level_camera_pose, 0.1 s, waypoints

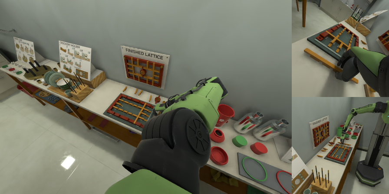R 102 754 479, 1 100 -3, -92 2 40, 22, tips 15 28 124, 23 66 125, 6 65 125, -10 40 66. Base. Head -65 48. Camera 782, 0 74 67, 100 0 0
R526688370501600497408502540022t500500500i500500500m500500500r500500500 B500500500 E500500

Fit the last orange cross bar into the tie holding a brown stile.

R525690370500600498408501540022t500499500i500498500m500499500 B501500500 E501500
